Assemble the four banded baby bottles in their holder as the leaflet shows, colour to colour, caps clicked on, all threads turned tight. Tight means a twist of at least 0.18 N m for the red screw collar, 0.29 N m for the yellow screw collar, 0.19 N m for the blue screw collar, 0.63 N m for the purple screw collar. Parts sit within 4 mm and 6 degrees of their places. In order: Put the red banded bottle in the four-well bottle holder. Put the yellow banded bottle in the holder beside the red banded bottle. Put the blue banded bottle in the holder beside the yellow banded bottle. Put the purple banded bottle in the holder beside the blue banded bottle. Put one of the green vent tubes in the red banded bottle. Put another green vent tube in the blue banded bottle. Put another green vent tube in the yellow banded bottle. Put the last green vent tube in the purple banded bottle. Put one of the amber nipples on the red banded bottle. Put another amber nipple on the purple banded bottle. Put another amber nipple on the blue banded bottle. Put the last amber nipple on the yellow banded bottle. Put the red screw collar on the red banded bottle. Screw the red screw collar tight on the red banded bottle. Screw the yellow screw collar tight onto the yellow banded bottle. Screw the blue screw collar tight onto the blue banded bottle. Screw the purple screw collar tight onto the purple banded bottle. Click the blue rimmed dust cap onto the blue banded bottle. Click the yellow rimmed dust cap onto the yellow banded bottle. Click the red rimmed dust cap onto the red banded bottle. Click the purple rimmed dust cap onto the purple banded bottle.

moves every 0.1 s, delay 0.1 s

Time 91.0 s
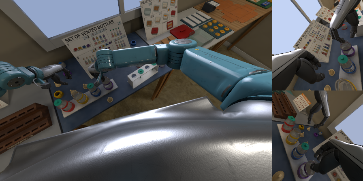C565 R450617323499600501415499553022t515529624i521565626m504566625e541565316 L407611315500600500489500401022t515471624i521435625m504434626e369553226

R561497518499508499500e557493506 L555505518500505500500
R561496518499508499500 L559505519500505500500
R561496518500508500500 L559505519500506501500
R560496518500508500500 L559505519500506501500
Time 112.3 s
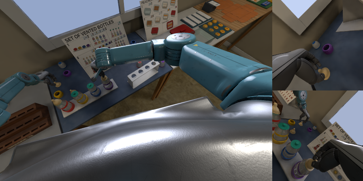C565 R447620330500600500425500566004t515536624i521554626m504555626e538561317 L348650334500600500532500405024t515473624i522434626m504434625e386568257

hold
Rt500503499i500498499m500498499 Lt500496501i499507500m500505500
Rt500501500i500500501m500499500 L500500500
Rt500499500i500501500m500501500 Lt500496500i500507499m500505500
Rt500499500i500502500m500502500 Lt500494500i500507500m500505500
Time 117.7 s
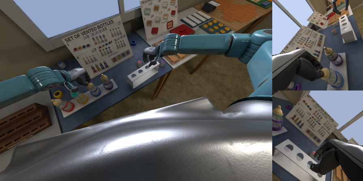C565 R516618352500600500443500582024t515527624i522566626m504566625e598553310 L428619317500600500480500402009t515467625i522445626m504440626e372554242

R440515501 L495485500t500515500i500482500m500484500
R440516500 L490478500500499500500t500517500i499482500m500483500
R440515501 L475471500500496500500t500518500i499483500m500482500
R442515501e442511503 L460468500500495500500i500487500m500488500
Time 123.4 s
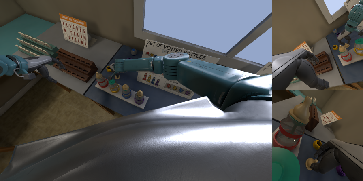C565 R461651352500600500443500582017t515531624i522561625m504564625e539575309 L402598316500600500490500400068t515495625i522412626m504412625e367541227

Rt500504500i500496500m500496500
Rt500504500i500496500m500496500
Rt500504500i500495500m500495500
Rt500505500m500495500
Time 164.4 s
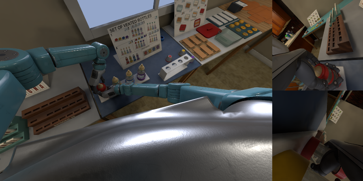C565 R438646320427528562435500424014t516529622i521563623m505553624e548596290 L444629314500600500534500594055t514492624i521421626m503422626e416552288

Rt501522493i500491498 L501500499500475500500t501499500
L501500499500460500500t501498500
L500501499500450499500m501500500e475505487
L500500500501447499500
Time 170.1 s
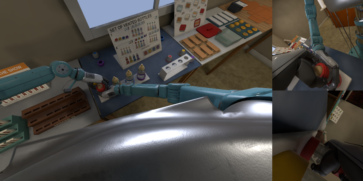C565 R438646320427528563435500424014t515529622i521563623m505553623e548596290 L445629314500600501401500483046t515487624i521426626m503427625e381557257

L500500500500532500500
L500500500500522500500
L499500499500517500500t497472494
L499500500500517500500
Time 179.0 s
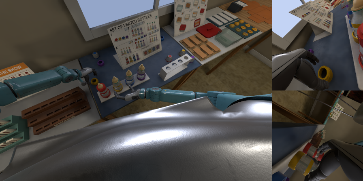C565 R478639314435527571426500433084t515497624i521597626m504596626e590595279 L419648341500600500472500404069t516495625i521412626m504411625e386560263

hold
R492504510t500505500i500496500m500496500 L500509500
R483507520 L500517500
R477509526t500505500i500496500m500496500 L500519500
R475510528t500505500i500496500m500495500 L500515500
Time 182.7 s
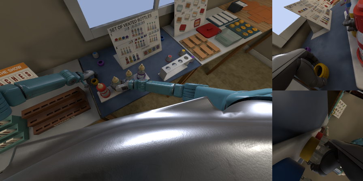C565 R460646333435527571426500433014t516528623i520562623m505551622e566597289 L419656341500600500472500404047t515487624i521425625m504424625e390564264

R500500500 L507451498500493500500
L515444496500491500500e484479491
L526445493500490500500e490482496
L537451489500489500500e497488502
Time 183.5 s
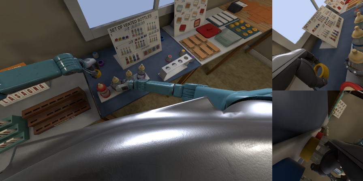C565 R460646333435527571426500433013t516528622i520562623m505551622e566597289 L441619334500600500497500400047t515487624i521425625m504425625e384555263

L550478486500490500500e530503528
L544486487500492500500e530504525
Rt501521494m500497500 L532498490500494500500
L521506493499496500500
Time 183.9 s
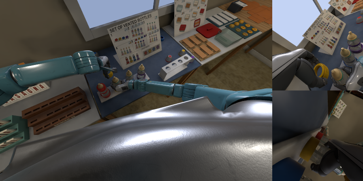C565 R460646333435527571426500433013t516528622i520562623m505551622e566597289 L462610329501600501511500401047t515487624i521425625m504425625e396557275

L511507497499498500500
L504503499
hold
hold
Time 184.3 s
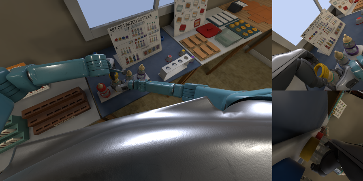C565 R460646333435527571426500433014t515528622i520562623m504552624e566597289 L468612327501600500515500401047t515487624i521425625m504425625e401559278

hold
hold
L499512501
L499524502
L499530502
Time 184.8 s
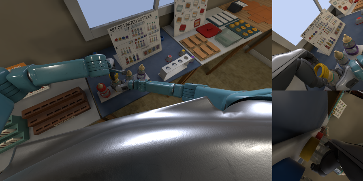C565 R460646333435527571426500433014t515528622i520562623m504552624e566597289 L467614327501600500515500401047t515487624i521425625m504425625e401560277

L500529501
L500524500e503509497
L500517499
L500508500
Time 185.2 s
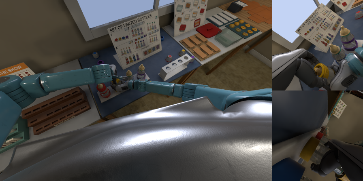C565 R460646333435527571426500433014t515528622i520562623m504552624e566597289 L467626327500600500515500401047t515487624i521425625m504425625e403566275

hold
hold
L499501500
L499501500500503500500
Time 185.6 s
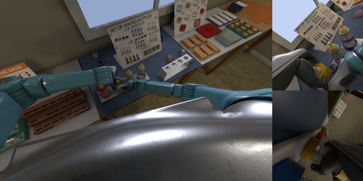C565 R460646333435527571426500433014t515528622i520562623m504553624e566597289 L467627327501600500515500401047t515487624i521425625m504425625e403566275

L500501500500522500500
Rt501521494i500490498m500495498 L500501500500544500500e474478493
L499502499500555500500
L499502498500555500500e483463502
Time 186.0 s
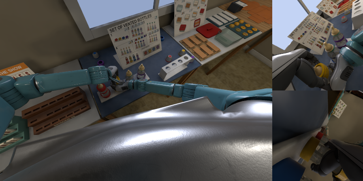C565 R460646333435527571426500433014t515528622i521562623m504552624e566597289 L467627327500600500484500401047t516487624i521425625m504425625e398562274

L499501499500543499500t499481497i500511498
L499501500500531499500
L499501499500525499500
L499501500500523500500
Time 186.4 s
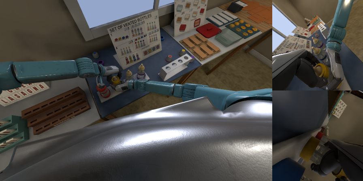C565 R460646333435527571426500433014t515528622i521563623m504552624e566597289 L468628327500600500428500430047t516487624i521425625m504425625e394548276

L498501501500523500500e508489508
L499501501500525500500e502512499
L499501500500527500500e500530494
L499501500500528500500e504534494
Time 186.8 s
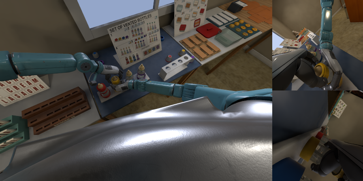C565 R460646333435527571426500433014t515528622i521563623m504552624e566597289 L467628327500600500409500458047t516487624i521425625m504425625e396545278

L499501500500530500500e511532498
L499501500500540500500
L498502500500550500500
L498502501500556500500t498482497m501507499
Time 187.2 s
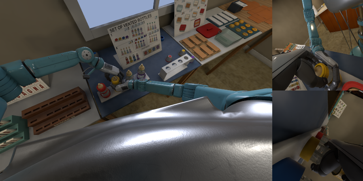C565 R460646334435527571426500433014t515528622i521563623m504552624e566597289 L467628326500600500400500503047t516486624i521425625m504425625e401557278

L499501500500557500500
L499501501500557500500
L499501501501557500500
L499501501501557501500
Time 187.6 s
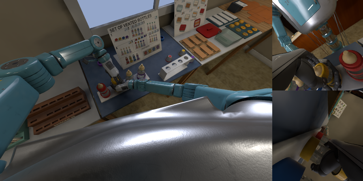C565 R460646334435527571426500433014t515528622i521563623m504552624e566597289 L467628326501600500433501574047t516486624i521425625m504424625e423559288

L499501501501557501500
L499501502501557501500
L499501502500554501500
L500501502500535501500
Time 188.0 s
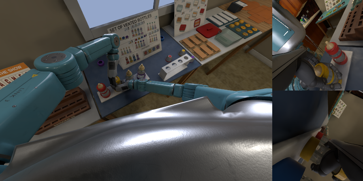C565 R460646333435527571426500433014t515528622i521563623m504552624e566597289 L466628326501600500509500600047t515486624i521425625m504424625e446557291

hold
L500500501501503500500
hold
hold
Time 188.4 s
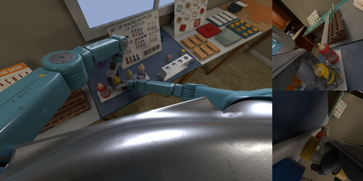C565 R460646333435527571426500433014t515528622i521563623m504552624e566597289 L466628326501600499538500592047t514486624i521425625m504424625e449557290

L501501501500503500500t500487499i499509499m500506499
L501501501500504500500t500496500i500503500m500502500
L501501501501501500500t500501500i500499500m500499500
L500501501501497500500t500501500i500499500m500499500
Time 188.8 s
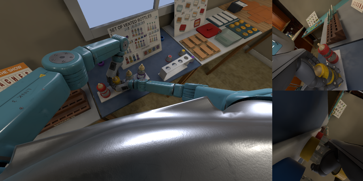C565 R460646333435527571426500433014t515528622i521563623m504552624e566597289 L466628327500600499541501591048t514486624i521424626m504424626e450557290

L500501501500495500500t500502500i500499500m500498500
L501501500500494500500t500503500i500498500m500498500
L501500500500490500500t500505500i500493500m500494500
L500500500500484500500t500503500i500492500m500493500
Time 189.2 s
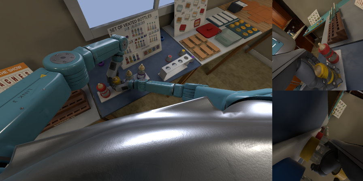C565 R460646333435527571426500432014t515528622i521563623m504552624e566597289 L466628327500600500536500593053t514489624i521422626m504420626e450557290

L500500499500469500500i500495500m500496500
L500500499501455500500t501500500i500499500
L500500499500448500500m500501500
L500500500500447499500e443507494
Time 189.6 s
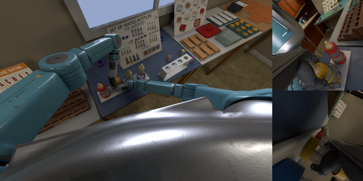C565 R460646333435527571426500432014t515528622i521563623m504552624e566597289 L466628326500600500493500600062t514491624i521415626m504415626e444558290

L501500500500447499500
L501500499500446499500
L501500499500446499500e439509476
L501499499500446499500
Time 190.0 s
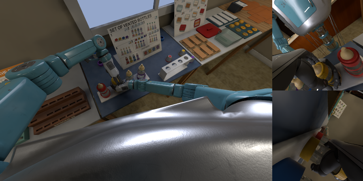C565 R460646333435527571426500433014t515528622i521563623m504552624e566597289 L467629327500600500425499566061t515491624i521415626m504415626e420562285

L501500499500446499500
L501500500500447499500
L501500500500451499500e469495479
L502500499500455499500e478497483
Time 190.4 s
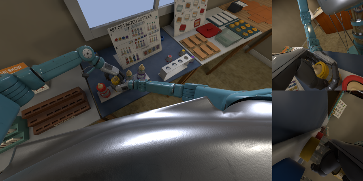C565 R460646333435527571426500433014t515528622i521563623m504552624e566597289 L467628327499600500400499494061t515491624i521415626m504415626e400564274

L502500499500456499500e487516479
L502500499500455499500e498536474
L500500501500453500500
L499499502500449500500e516535484
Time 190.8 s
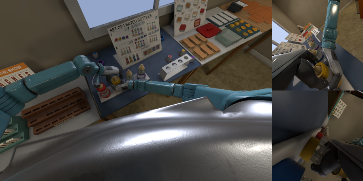C565 R460646333435527571426500433014t515528622i521563623m504552624e566597289 L467628326500600499424500435061t515491624i521415626m504416626e394570265

L500500503500447500500
L500500502500445501500
L500500501501452501500
L500500500501471501500
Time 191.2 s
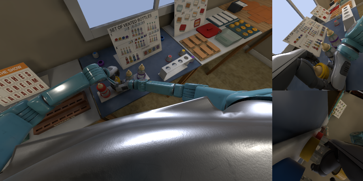C565 R460646333435527571426500433014t515528622i521563623m504552624e566597289 L467628327501600499489499401061t515491624i521415626m504415626e404584261

hold
hold
hold
hold
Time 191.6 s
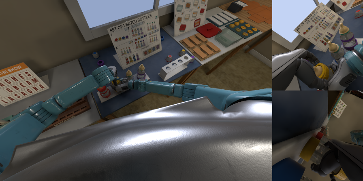C565 R460646333435527571426500433014t515528622i521563623m504552624e566597289 L467628327501600500515500401061t515491624i521415626m504416626e410587261

hold
L500501500
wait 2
Lt500499500m500502500
Lt500495500i500504500m500505500
Lm500505500
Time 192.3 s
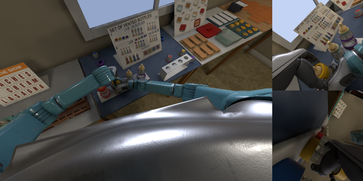C565 R460646333435527571426500433014t515528622i521563623m504552624e566597289 L467628327500600500515500401060t515491624i521415626m504417626e410587261

Rt500521494m500496499 Lt500495500i500504500m500506500
Lt500501500i500505500m500506500
L500500500i500505500m500506500
Li500505500m500506500
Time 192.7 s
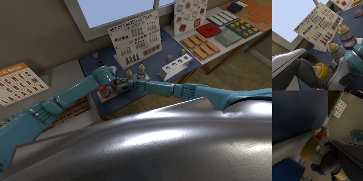C565 R460646333435527571426500433014t515528622i521563623m504553624e566597289 L467628327500600500514500401052t515489624i521421626m504424626e410587261

Li500506500m500500499
Li500506500
Lt500497500i500502499m500502499
Lt500490500i500505499m500505500
Lt501483499i499509498m500507499
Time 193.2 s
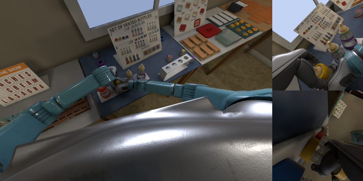C565 R460646333435527571426500433014t514528622i521563623m504553624e566597289 L467628327500600500515500401050t515490624i521426626m504426625e410587261

L500500500500501500500t501481498i499511498m500507499
L500500499500516500500i499511498m501507498e485490499
L501501499500538500500t501481498i500512498m501508498
L500501499499552500500
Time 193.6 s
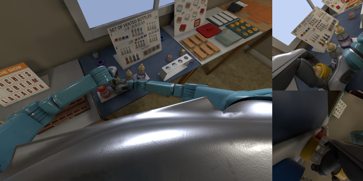C565 R460646333435527571426500433014t514528622i521563623m504553624e566597289 L467629327500600500498500400047t516488625i521426625m504427625e407586261

L500501498499557500500
L500501498500553499500
L499501499500548499500
L499501499499544499500e497473519
